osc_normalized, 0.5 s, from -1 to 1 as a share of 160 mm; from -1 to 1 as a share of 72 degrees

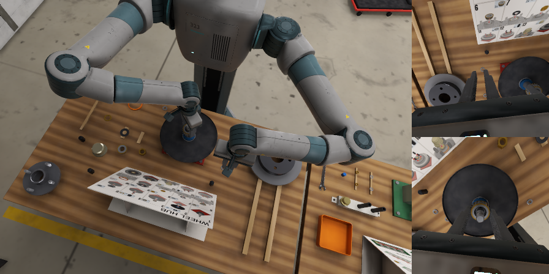R 377 1 135, 0 0 -100, -70 -71 0, 53. L 505 199 202, 0 0 -100, 0 -100 0, 20. Base. Camera 781 140 1044, -39 -6 -92, -29 96 6

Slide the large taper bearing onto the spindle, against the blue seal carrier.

[-0.005, 0.000, -0.210, 0.000, 0.000, 0.000, 0.33, 0.000, 0.000, 0.000, 0.000, 0.000, 0.000, 0.69, 0.000, 0.000, 0.000]
